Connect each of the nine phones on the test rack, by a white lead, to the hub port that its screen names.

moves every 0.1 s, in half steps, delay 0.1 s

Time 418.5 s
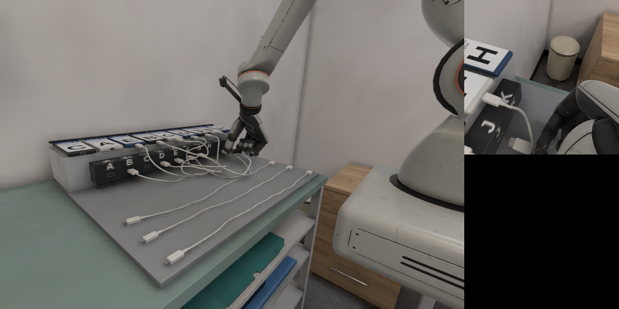C516 R503553443453588508563527572000t524556655i527574657m509562599r486558589l470556580e562411362

Rl500500499
R500500500
R497500503m500500499r500500499
R493498507499500501500l501500499
R493498510
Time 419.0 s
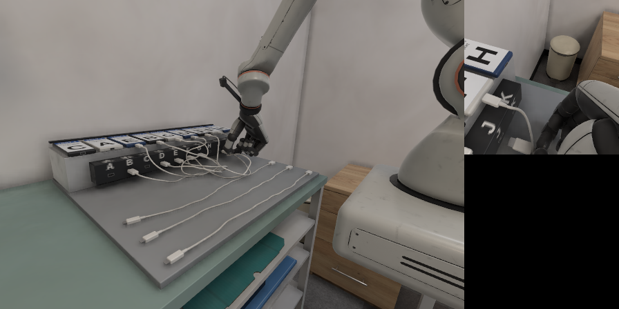C516 R502553443453588508563527572000t524556655i527574657m509562598r486558588l469556579e562411363

R494500508
R494500505
R493498504
R496498504497500503500
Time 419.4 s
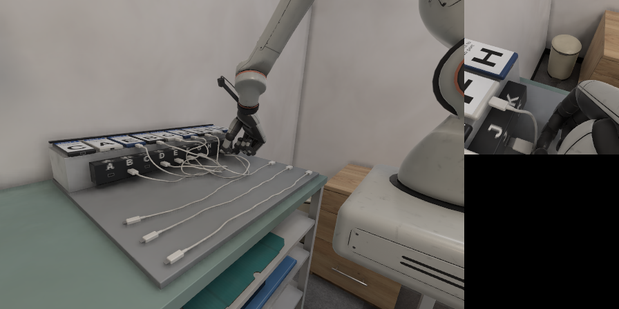C516 R500553445453588507563528572000t524556655i527574657m509562598r486558587l470556579e560412364

R496498504496500504500t501504498
R494496505
R491496508497500503500i501496498
R487498509t501505498i501495498
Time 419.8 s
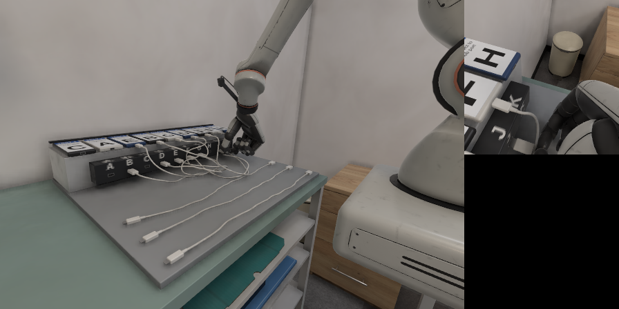C516 R499553446451587505563531571000t524555655i527574657m509562598r486558587l470556579e561413365

R485498511i501495497
R484496509t502506498i501494497
R483494511t503507497i502493496r500501499
R484494509
